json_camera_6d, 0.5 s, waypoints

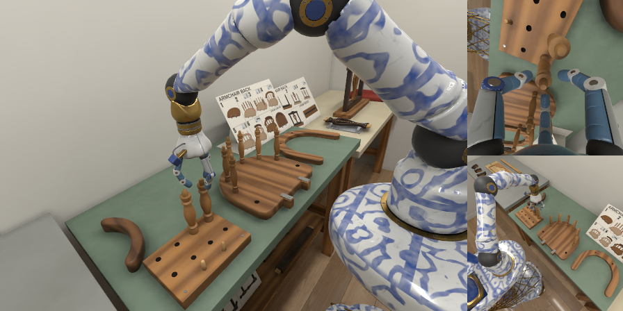R -92 69 663, 10 88 47, -66 -30 69, 48, tips 0 -32 146, 28 16 146, -28 16 146. Base. Camera 537, -9 -88 -47
{"arm": {"position": [-0.092, 0.069, 0.663], "rotation": [-0.748, 0.381, -0.543, -0.655, -0.296, 0.695], "gripper": 0.048, "thumb": [0.000, -0.032, 0.146], "index": [0.028, 0.016, 0.146], "middle": [-0.028, 0.016, 0.146]}, "base": [0.000, 0.000, 0.000]}

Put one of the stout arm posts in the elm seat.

{"arm": {"position": [-0.089, 0.089, 0.673], "rotation": [-0.747, 0.379, -0.546, -0.657, -0.299, 0.692], "gripper": 0.008, "thumb": [0.000, -0.019, 0.146], "index": [0.012, 0.007, 0.147], "middle": [-0.013, 0.007, 0.146]}, "base": [0.000, 0.000, 0.000]}
